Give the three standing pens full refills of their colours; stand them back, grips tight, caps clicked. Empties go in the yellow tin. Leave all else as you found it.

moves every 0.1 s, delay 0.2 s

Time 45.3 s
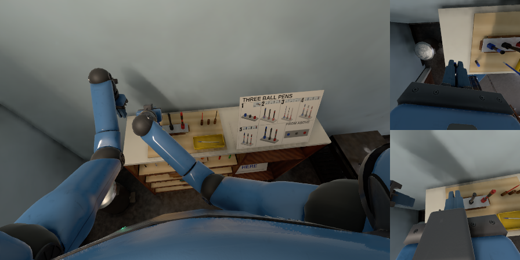C558 R448652379492562578599499511003e513635284 L409663376501600500599499489008e428624301

R499500510
hold
hold
hold
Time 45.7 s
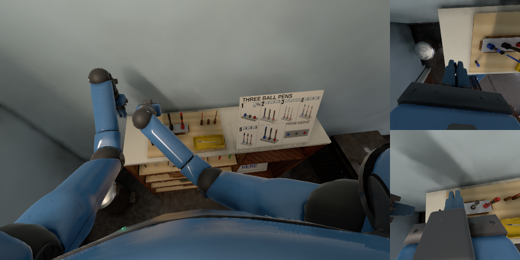C558 R447652384492562578599499511003e511633286 L409663376501600500599499489008e427624301

hold
R501500500
R501501500
R500502500
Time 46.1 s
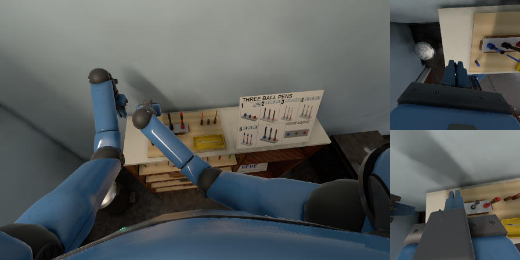C558 R448652384492562578599499511003e511633287 L409663376501600500599499489008e427624301

R500503500
R500504500
R500505500
R500505500
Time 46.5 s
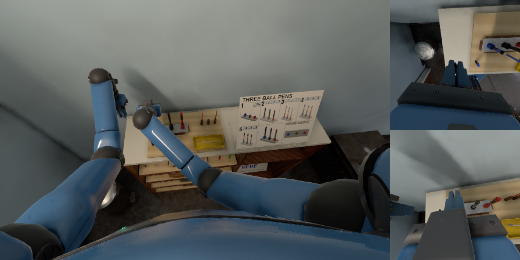C558 R448653384492562578599499511003e512633286 L409663376501600500599499489008e427624301

R500505500
R501505500
R501505499
R500504499
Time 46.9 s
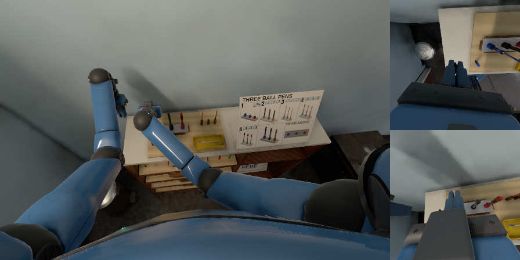C558 R448656384492562578599499511003e512634286 L409663376501600500599499489008e427624301

R500503499
R500501500
hold
R500499500
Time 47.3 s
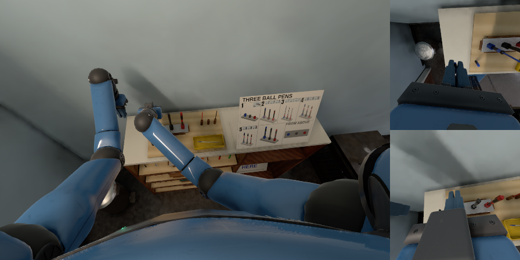C558 R448657384492562578599499511003e512634286 L409663376501600500599499489008e427624301

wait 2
R500511500
R500523500
R500530500
R500531499
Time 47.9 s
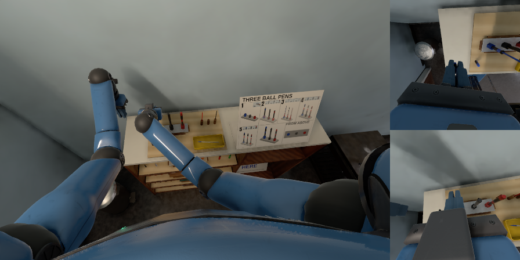C558 R448662384492562578599499511003e512634286 L409663376501600500599499489008e427624301

R500527499
R500521500
R500514500
R500509500500500500517
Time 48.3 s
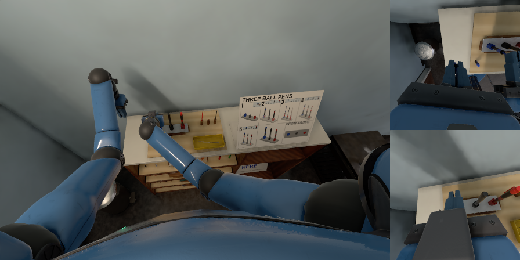C558 R447674384492562578599499511003e513634285 L409663376501600500599499489008e427624301

hold
hold
R500500499
hold
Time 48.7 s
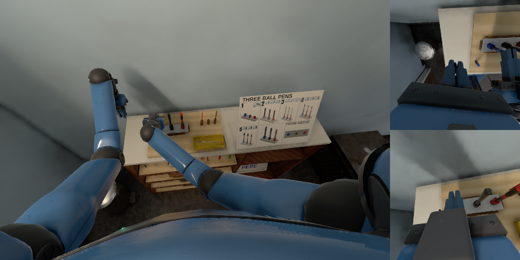C558 R447676384492562578599499511008e513634286 L409663376501600500599499489008e427624301

hold
hold
hold
hold
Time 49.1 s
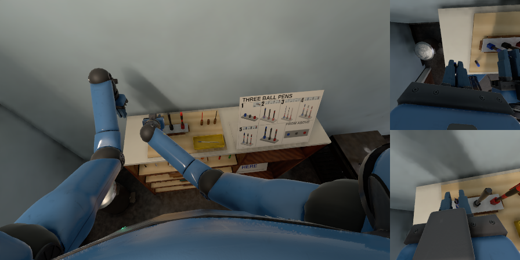C558 R447677384492562578599499511020e513634286 L409663376501600500599499489008e427624301

R500509500503500501504
R500519500506500501500 L502500500
R501525500507499501500 L510500501500502500500
R500524500507499502500 L521500502500505500500
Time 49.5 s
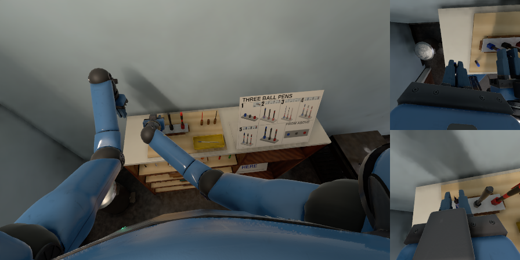C558 R448681384491558581599500511020e513635285 L409663376501600500599499489008e428624301

R500521499506500502500 L532499504500507500500
R500515499505500501476 L540499505500509500500
R500507500 L545500506501510500500
L547500506501510500500
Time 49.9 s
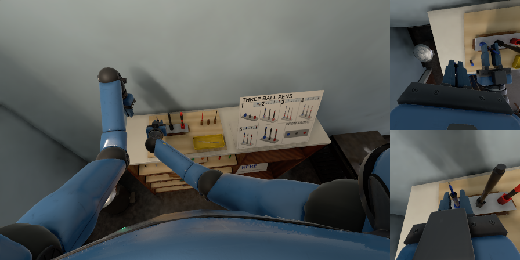C558 R447690384490550586599501511024e512634285 L422663378500600500598499479008e433624302

L544500505500510500500
L539500504500509500500
L531500503500507500500
L522501503500505500500
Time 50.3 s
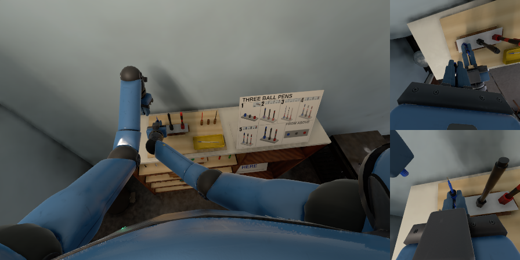C558 R447690384490550586599500512011e511634285 L441664380500600500593500464008e442624303

R500500499 L511505502
L504508500
hold
hold
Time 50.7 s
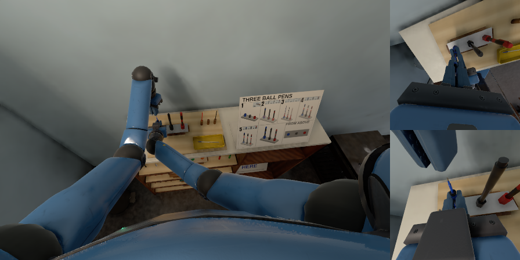C558 R447690384490550586599500512010e511634285 L447666381500600500592500460008e445624303

L500500500
hold
hold
L500500500
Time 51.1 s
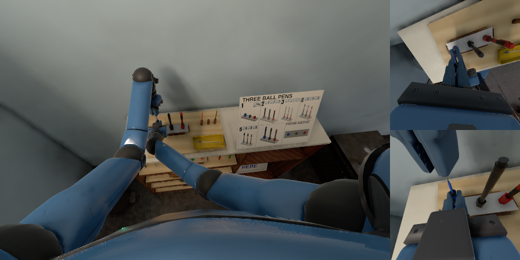C558 R447690384490550586599500512010e511634285 L448666381500600500592500460008e445624303

L500502500500501500500
L500504499
L500504499
L500505500
L500505500
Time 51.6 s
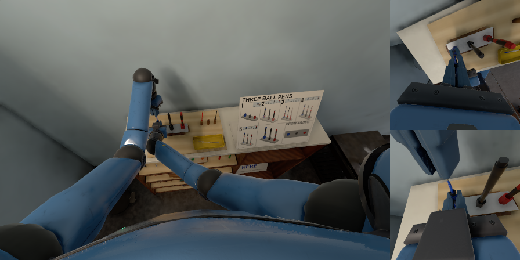C558 R448690384490550586599500512010e511634285 L448668381500600500591500459008e445624302

L500505500
R500500500500500500500 L500499500
hold
hold
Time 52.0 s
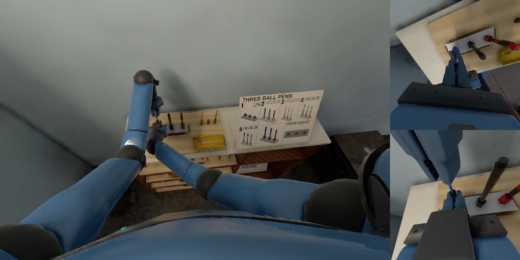C558 R447690384490550586599500512010e511634285 L448670381500600500591500459008e445624302

hold
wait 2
L500494499
L500489499500499500500
L500492500
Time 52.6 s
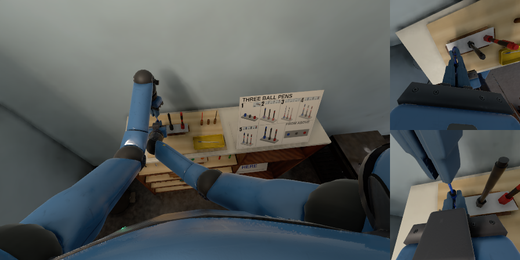C558 R447690384490550586599500512010e511634285 L448669381500600500591500460008e445624302

hold
hold
hold
L500501500
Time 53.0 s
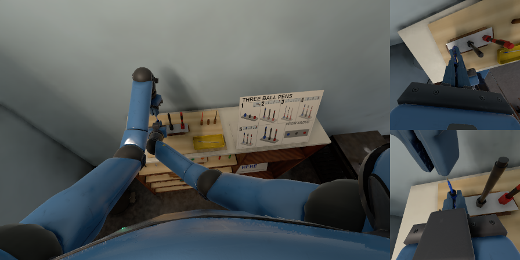C558 R447690384490550586599500512010e511634285 L448666381500600500592500460008e445624303

L500502499499501499500
L500503499
L500504500500500500500
L500506500
L501506500
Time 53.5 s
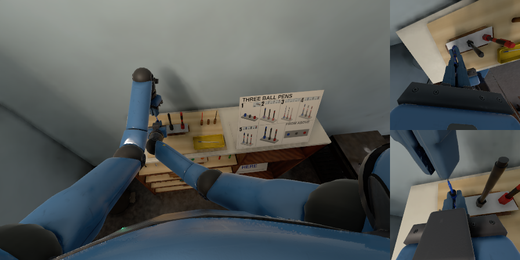C558 R448690384490550586599500512010e511634285 L448667381501600499591499460008e444624303

L501505500
L500499500
hold
hold
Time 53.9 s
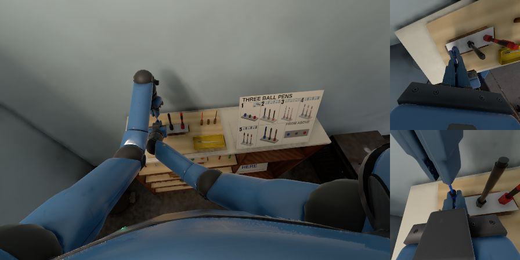C558 R447690384490550586599500512010e511634285 L448669381500600499592499460008e445624303

hold
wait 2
L500494500
L500490500
L500492500
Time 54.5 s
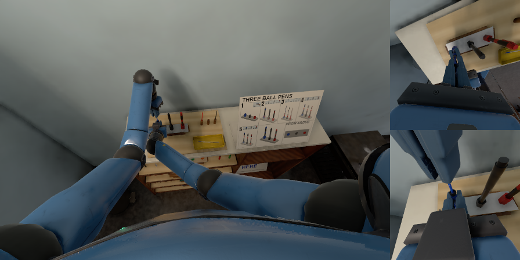C558 R448690384490550586599500512010e511634285 L448668381500600499592499460008e445624303

hold
hold
hold
L500501500501500501500
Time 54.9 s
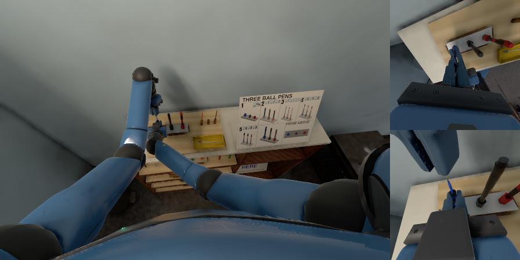C558 R448690384490550586599500512010e511634285 L448666381500600499592499460008e445624303

L500502500
L500503500
L500504500
L500505500
L500505500
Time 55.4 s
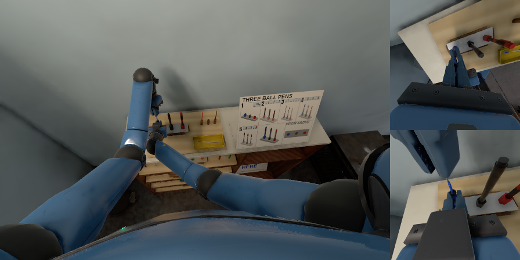C558 R447690384490550586599500512010e511634285 L448667381500600500592501460008e445624303

L500505500
L500505500
L500506500
L500506500
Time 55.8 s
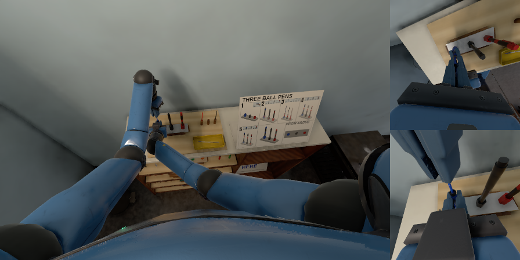C558 R448690384490550586599500512010e511634285 L448669381500600500592501460008e445624302

L500505500
L500505500
L500505499
L500500499
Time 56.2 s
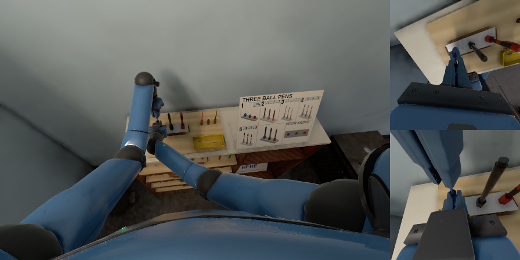C558 R448690384490550586599500512010e511634285 L448672381500600500592501460008e445624302

hold
hold
hold
hold
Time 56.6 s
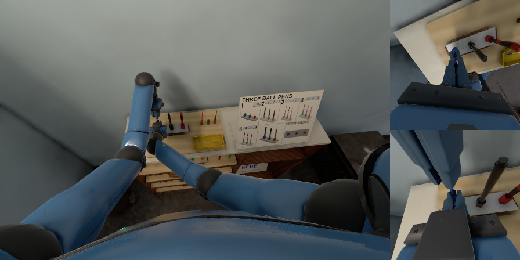C558 R448690384490550586599500512010e511634285 L448672381500600500592501460008e445625302

hold
L500500501491499499500
L499502502483499497500
L499501501492500492500
